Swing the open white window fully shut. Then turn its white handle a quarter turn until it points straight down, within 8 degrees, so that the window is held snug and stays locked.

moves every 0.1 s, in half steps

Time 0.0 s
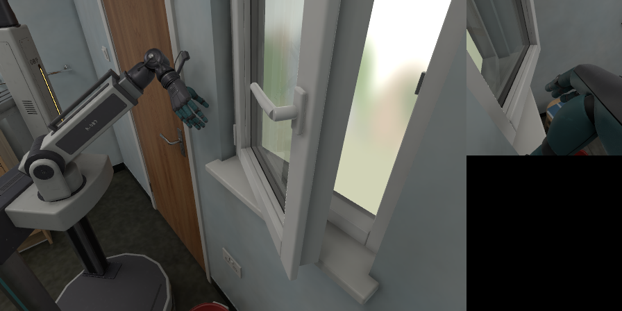C534 R476604458568573506503506400093t515490622i521603619m504605623r487605619l472601598e418581476

R503500497
R504488485498496499500
R505470468496488499500
R507448444493476496500
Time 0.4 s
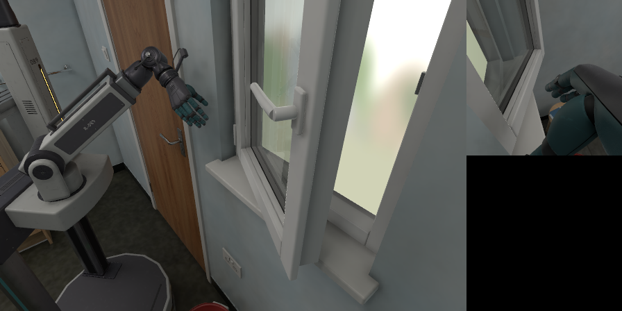C534 R476599454568573509510503401093t515490622i521603619m504605623r487605619l472601598e418579472

R509426422487464494500
R510414412479458491500
R508412411473460486500
R504414410469466485500
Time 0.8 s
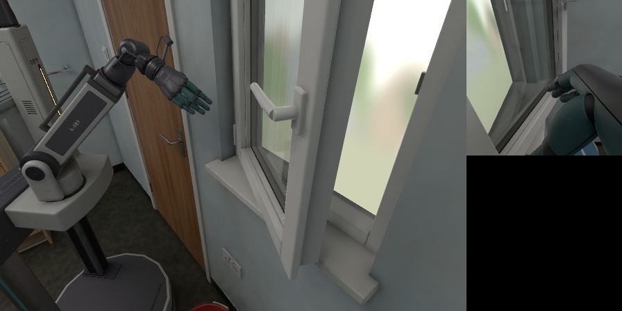C534 R477581436569570518538486409093t515490622i521603619m504605623r487605619l472602598e413570453

R499416406463474485500
R499422403459480487500
R497432402455484489500
R502448406454484490500
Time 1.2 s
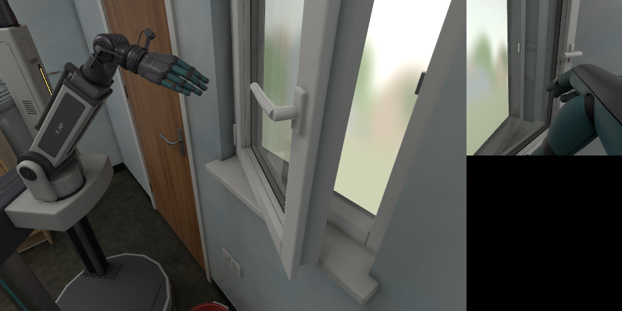C534 R476564416572569507550456425093t515490622i521603619m504605623r487605619l472602598e409563435

R505462411452484492500
R514478416452482492500
R520490418454480490500
R524500414455478486500
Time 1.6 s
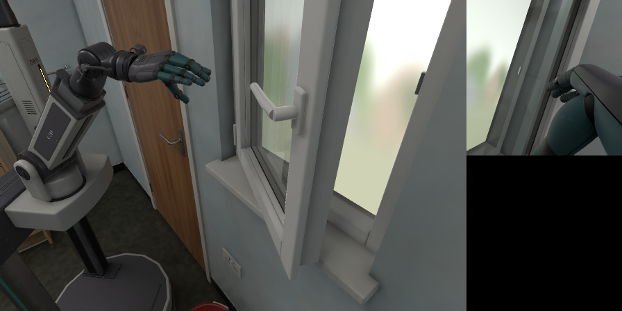C534 R479560397576565495556431454093t515490622i521603619m504605623r487605619l472602598e408564419

R526508402458480481500
R524512388462484480500
R523514380467488481500
R521514388473490486500
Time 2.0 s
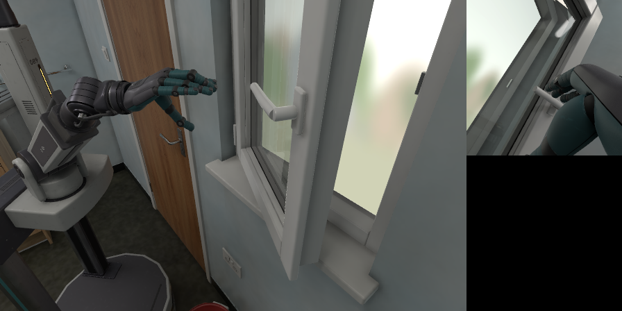C534 R484561373585552489549415482093t515490622i521603619m504605623r487605619l472602598e411572396

R523514405476490491500
R523510434480492496500
R520506457484492500500
R513504477489494501500
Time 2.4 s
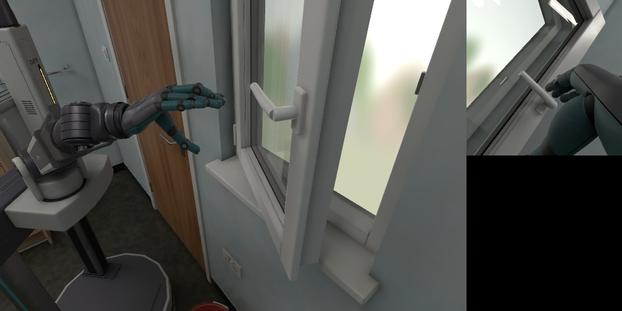C534 R488563360587548488548412498093t515490622i521603619m504605623r487605619l472602598e415575379

R508502491
hold
hold
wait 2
R504502501
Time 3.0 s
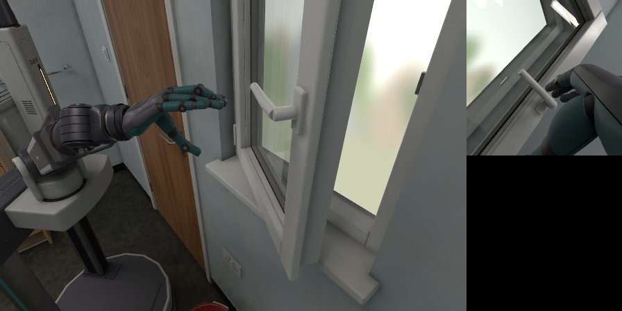C534 R488563359587548487548412499093t515490622i521603619m504605623r487605619l472602598e416575377

R507502501
hold
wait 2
Rt507504501i500503499m500501500
Rt534523501i501509496m500510498r500504498
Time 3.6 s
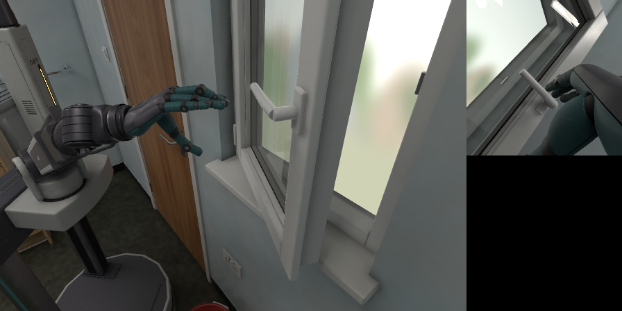C534 R489563360587548487548412499093t515490622i521604619m504605623r487605619l472602598e416575377

Rt556553489i503523487m500522492r498514493l497504497
Rt552578469i505529479m500531485r497523486l494509493
Rt516587455i504526478m500530482r496529478l491515487
Rt488565462i503515485m501520486r497520483l491515485
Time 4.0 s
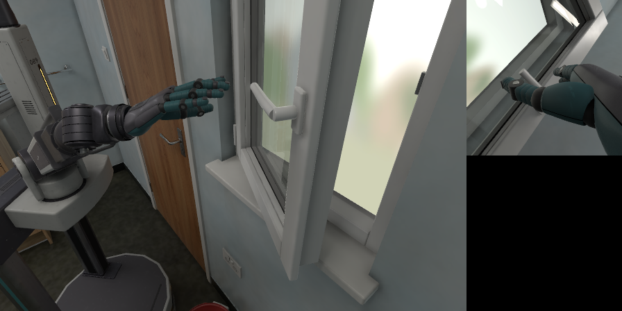C534 R489563360587548487548412499064t578552605i525630603m504632613r485623610l467608594e416575377

Rt477536480m501512489
Rm500506493r499505494
Rt491505499m500504494
R513504503t496502499m500502497
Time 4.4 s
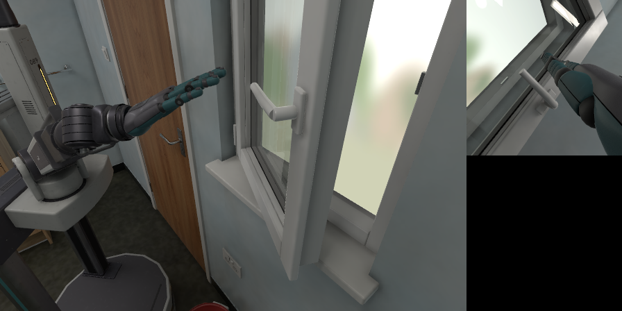C534 R489563360587548487548412499027t558603575i527640593m504649598r483640594l460620581e416575377

R532506508
R554510513
R567514516500498500500
R567518516
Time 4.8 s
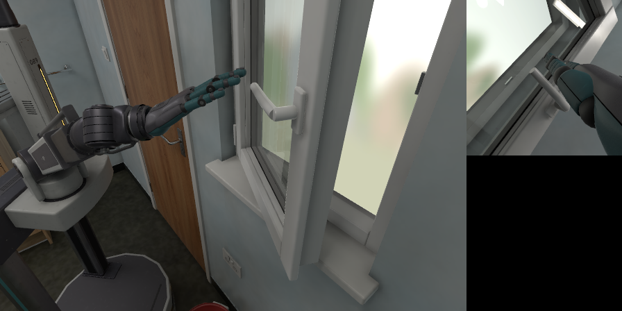C534 R499565362587548488548412499027t556604574i527640593m505650596r483641593l460621581e425577379

R563522515
R555522512500498500500
R549516506500496500500
R555512506500490500500
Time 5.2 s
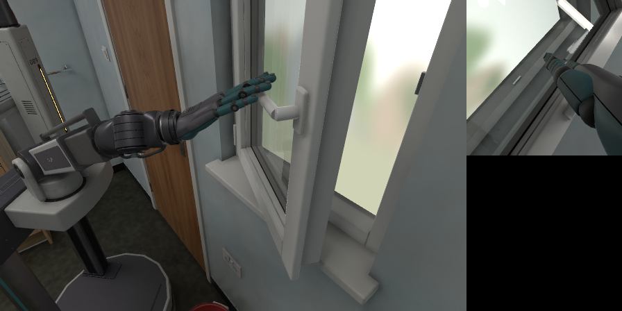C534 R510568365587547490548412500028t556604574i526643589m505650596r483641593l460621581e435579379

R569512507499484502500
R579510511499480502500i501496505
R581508512499480502500i502495507
R577508514499478502500i502494508
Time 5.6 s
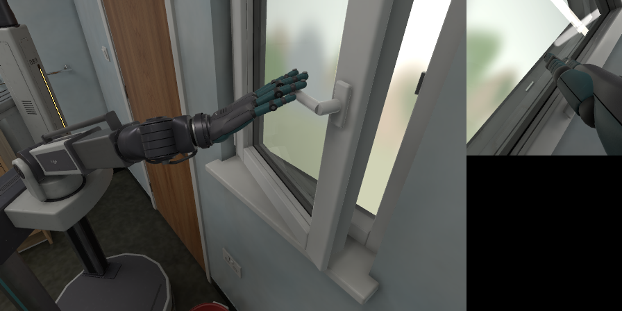C534 R523569367588547500547412505029t556604574i526645586m505650596r483641593l460621581e450580374

R574506517499478502500
R572506520499480502500i501492510
R570508521499480502500i501492510
R563508521499482502500i501492510
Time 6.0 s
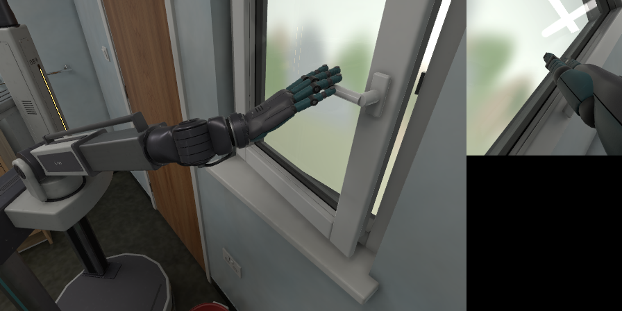C534 R540569372587547515546412513028t556604574i527644587m505650596r483641593l460621581e465579369

R550508518499486502500i501491511
R538510513499490502500i501492509
R529510508499492502500i501491510
R522510508500494500500i500491510
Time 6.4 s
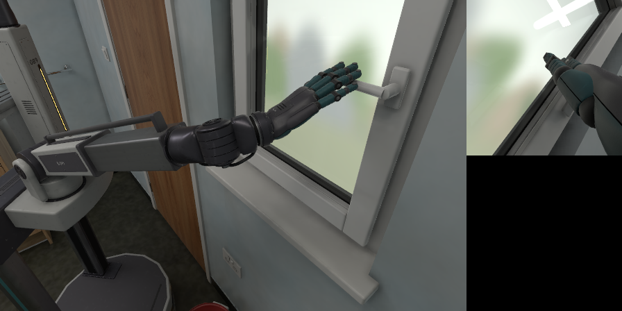C534 R547569375585548522545412517028t556604574i528643588m505650596r483641593l460621581e474578368

R519508505500496500500
R516510503499496502500
R513510503i500491510
R513510503499496502500
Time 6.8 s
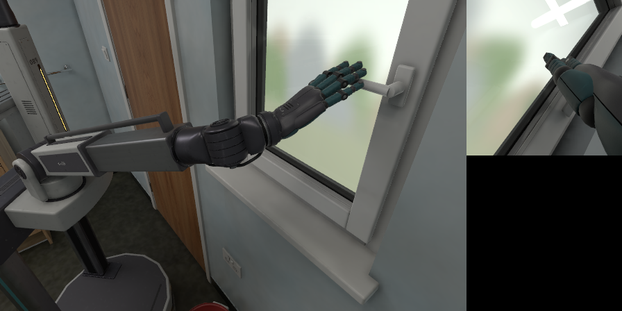C534 R550569377585547525544412518028t556604574i528642589m505650596r483641593l460621581e477578368

R513510503i499491511
R512510502i499490511
Ri499490512
Ri499489512
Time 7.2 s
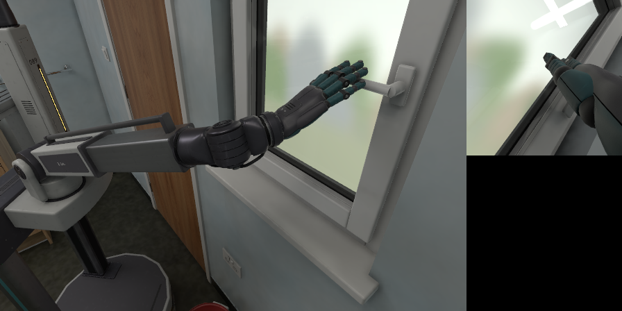C534 R551569377585546526543412518028t556604574i528642589m505650596r483641593l460621581e478579367

R510510500497500503500
Ri498488513
R509512502i498488513
R508514499495500506500i498488514
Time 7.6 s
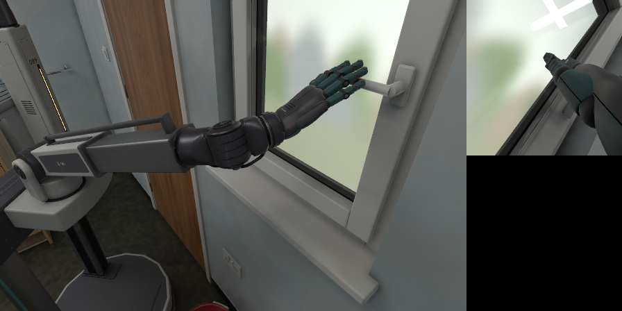C534 R551569377585546526542411519027t556604574i527642590m505650596r483641593l460621581e479579367

R508520496490500510500
R506526492481502513500i499486516
R506534489475502518500i499483518
R511542483469500516500i501482519
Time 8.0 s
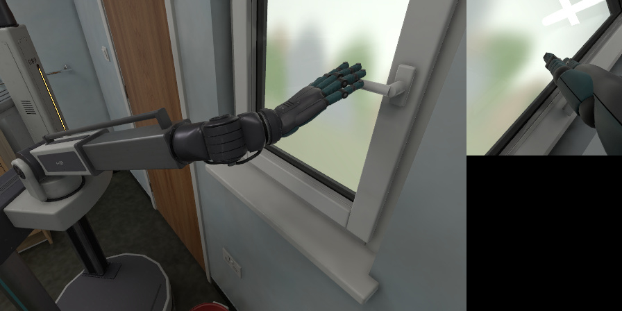C534 R549570375582553521547416527029t556604574i524645585m504650596r483641593l460621581e478576366

R517546476462500508500i502480521m500499501
R520548470458500501500i502481522m500498502
R522546466456500500500i503480522
R523544465455502502500i503479523r500499502
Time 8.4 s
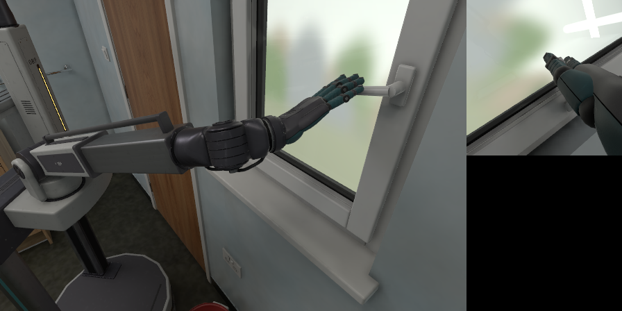C534 R551574370584554508545424548031t556604574i524647583m504652594r482642591l460621581e479576361

R525542463455504502500i503477525m501499502
R526538462455506502500i504476525m501499502
R526536459455508502500i504475526r500499501
R527534457455510502500i505474526m501496505
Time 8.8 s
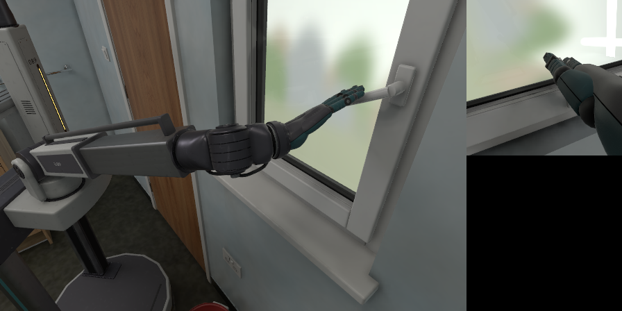C534 R553577362587549490542440569030t556604574i524645585m504652594r482643591l460621581e481576358

R528532456455512502500i505475525m501495506
R528528453456516500500i506475525m501495506r501498502
R528526453456518500500i506474524m501496506r501498503
R529522452456520500500i505474524m500496506r501498503
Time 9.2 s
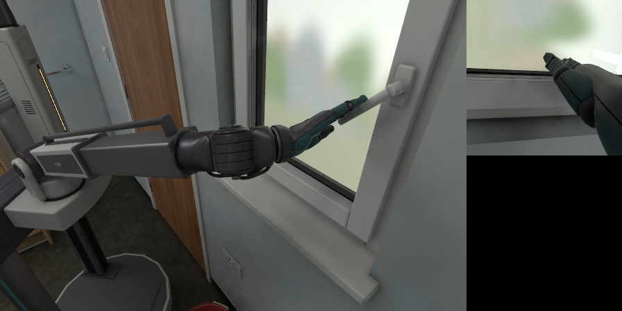C534 R555578356588539473543458580028t556604574i526643589m505651596r482642592l460621581e482576357

R528518450456520497500i505473524
R528516450456522497500i504474522m500495506r500499501
R528514450458526497500m500494507r500499501
R526510449460528496500r500499500
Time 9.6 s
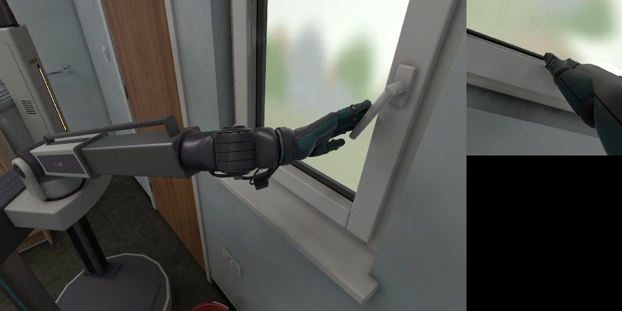C534 R558577350587523457548477584026t556604574i527640593m505649598r483641593l460621581e483577358

R526506449459528493500m499494506r500499501
R525504448461530491500m499494506r500499501
R522500448462530490500m499495505r500498502
R519500451466530491500m499499501r500499501
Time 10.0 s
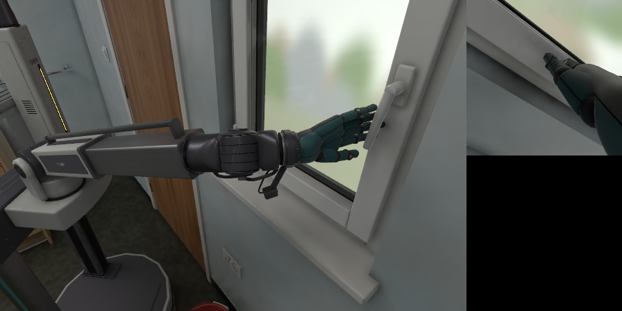C534 R560574344582503443557493582025t556604574i528639593m504647600r483641593l460621581e484579361

R517500454474528491500i502477519m499500500r500499502
R515500456479524494500m500501499r500499501l501498502
R514502460484522495500i502478519r500499501
R513504462488520496500i502478519l501499501
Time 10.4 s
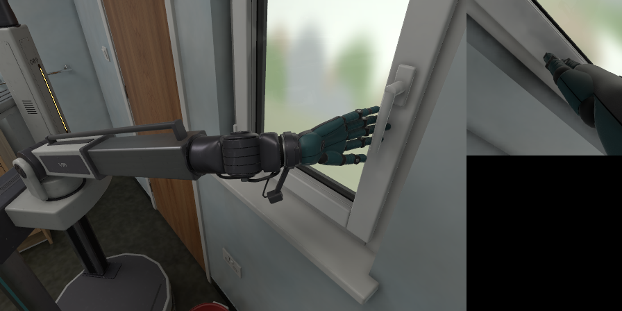C534 R560573343579491439561499579027t556604574i528641591m504649598r483641593l460620582e485581362

R514504460491520498500m501500500
R514504460491520498500i502476521r500498502
Ri502475522
R517506460494518498500
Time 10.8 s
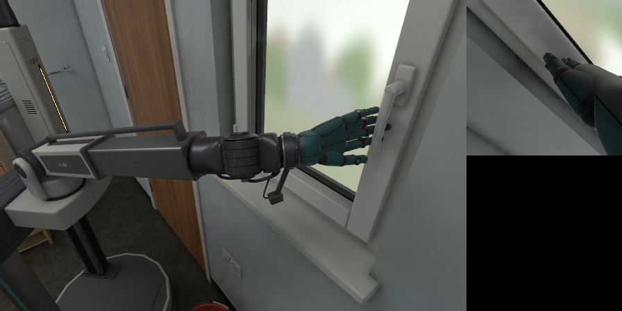C534 R560572342578489439562500579028t556604574i527643589m504650597r482641593l461620581e485582363

Ri502474523r500498503
R514506460l499500500
Ri502474523
Rr500499502
R507506469i502473523r501499502
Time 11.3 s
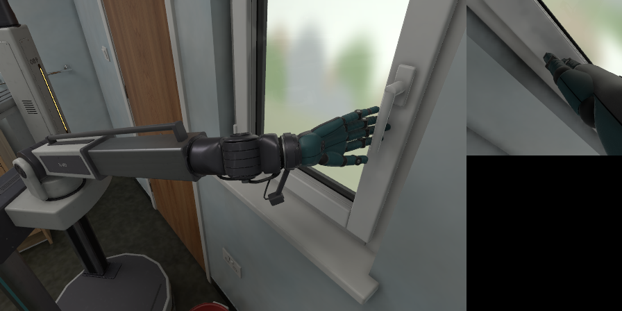C534 R561572342578488439562501579028t556604574i527643589m504650597r482642593l460620581e485582362

R492506481r501499501
R476504488i503474522r501497503
R456502490r501497504l501500500
R432500478i504477518m500501499r500501499
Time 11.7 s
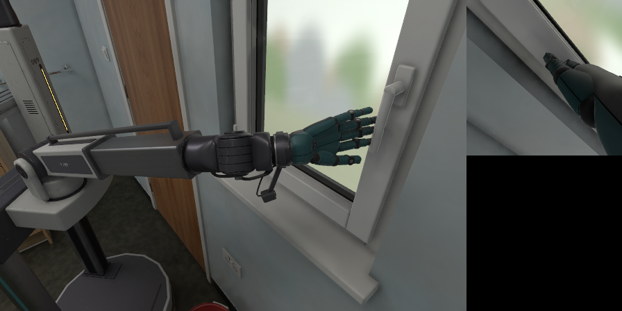C534 R556573344575488435565500576025t556604574i527637596m505649598r483639596l460620581e479583367

R415498462
R411500451i500479514
R416500460i498512492r500502498
R431498467i497520486r500500499
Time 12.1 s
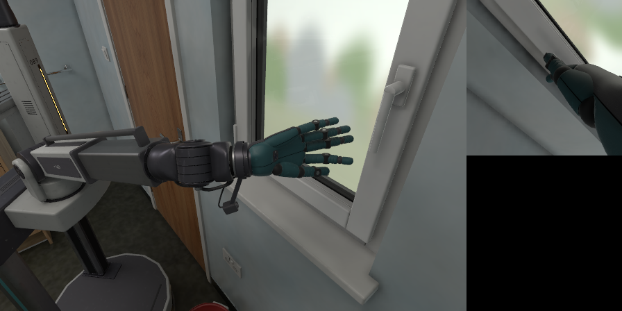C534 R537573335573487433567501574015t556604574i529617611m505650597r483641593l461620581e462583362

R449498471500502500500i498519486
R468500479i499509491
R486500486
Ri500503497
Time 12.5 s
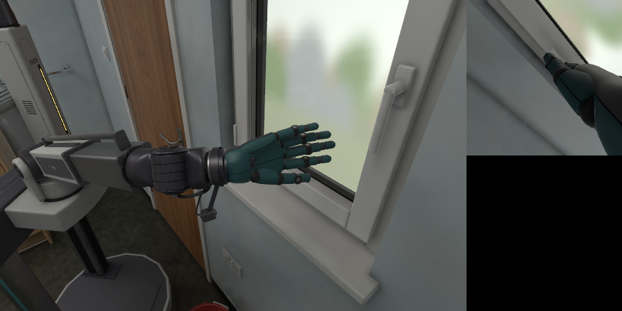C534 R529573331573487433568501574025t556604574i527636597m505650597r483641593l461620581e455583359

Ri500503497
R502502501i500503497
Ri500503497
hold
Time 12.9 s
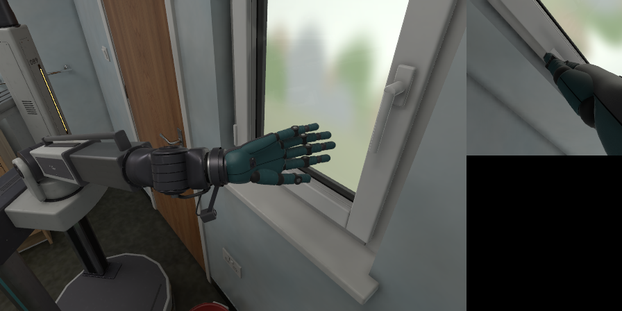C534 R529573331573487433568501573026t556604574i527640593m505650597r483641593l461620581e455583359

R500500500
hold
hold
hold
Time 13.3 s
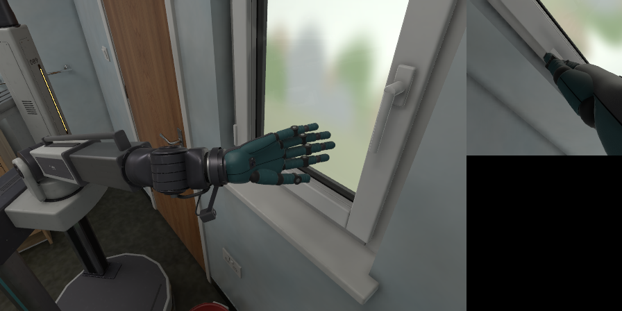C534 R529573331573487433568501573027t556604574i527641592m505650597r483641593l461620581e455583359

hold
hold
hold
hold
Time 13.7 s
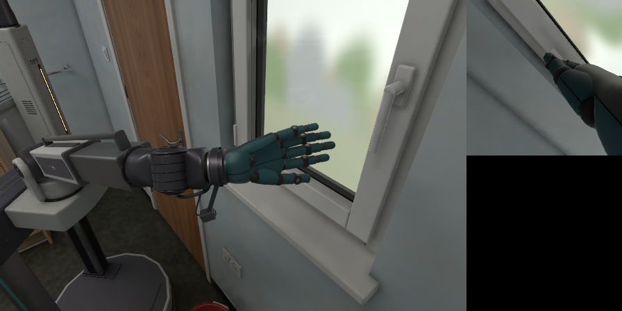C534 R529573331573487433568501573027t556604574i527641592m505650597r483641593l461620581e455583359

done
